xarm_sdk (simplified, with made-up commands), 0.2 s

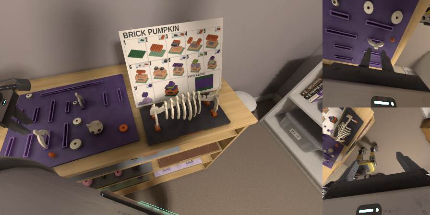R 316 -250 553, 0 0 -100, 0 -100 0, 110. L 200 486 120, 0 -1 -100, -82 -58 0, 28. Base. Head 17 53. Camera 111 21 506, 58 17 -80, 29 -96 0
right.set_servo_cartesian([316.1, -250.3, 553.3, -180.0, 0.0, 0.0])
right.set_gripper_position(850)
left.set_servo_cartesian([200.3, 485.7, 120.0, 179.8, -0.3, -54.6])
left.set_gripper_position(214)
base.move(0.0, 0.0, 0.0)
head.move(16.6, 53.1)

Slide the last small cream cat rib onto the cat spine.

right.set_servo_cartesian([316.1, -250.5, 553.3, -180.0, 0.0, 0.0])
left.set_servo_cartesian([200.3, 485.7, 111.0, 179.9, -0.1, -54.6])
base.move(-0.1, 0.0, 0.0)
